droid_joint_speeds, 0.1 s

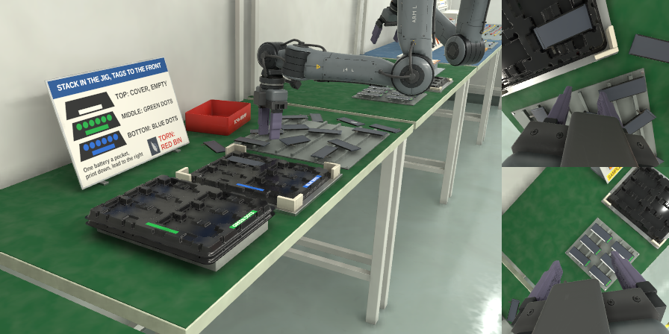R joints -2 0 28 124 2 -94 -1, 427 -458 227, 41 -23 -88, -46 -89 2, 94. L joints -12 -2 22 110 -21 -98 67, 335 370 57, -2 9 -100, 93 -37 -5, 50. Torso joints 549. Base. Camera -527 1456 481, 61 -71 -36, -76 -65 1

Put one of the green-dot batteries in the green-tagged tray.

[0.00, 0.00, 0.00, 0.00, 0.00, 0.00, 0.00, 0.00, 0.31, -0.03, -0.34, -0.25, -0.11, -0.08, -0.19, 0.46, 0.000, 0.000, 0.000, 0.00]
